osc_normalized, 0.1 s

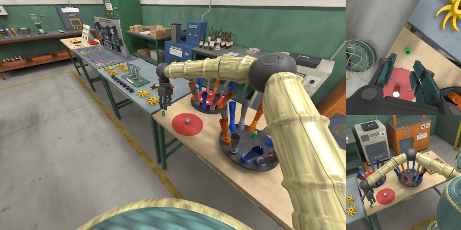R 770 261 113, -1 -1 -100, 97 -23 -1, 45. Base. Camera 131 24 627, 72 21 -67, 28 -96 0

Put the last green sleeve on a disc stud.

[0.014, 0.039, -0.078, -0.001, 0.002, 0.035, 0.19, 0.000, 0.000, 0.000]
